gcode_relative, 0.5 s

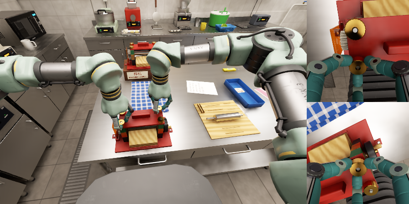R 480 -80 158, 0 0 -100, -82 -57 0, 23, tips 0 -19 145, 17 10 146, -18 9 146. L 420 86 157, 0 0 -100, 44 -90 0, 23, tips 0 20 146, 17 -8 146, -17 -10 146. Base. Head -7 45. Camera 109 -9 570, 70 -9 -71, -12 -99 0

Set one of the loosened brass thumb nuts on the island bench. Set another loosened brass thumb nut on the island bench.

T1 G91 G1 X0.2 Y0.8 Z0.2 A0.1 B0.3 C60.0 S8.6
T1 M100 (index) 0.8 -1.2 0.3
T1 M100 (middle) 1.0 1.2 -0.8
T2 G91 G1 X0.1 Y-0.2 Z0.1 A0.3 B0.4 C59.5 S8.6
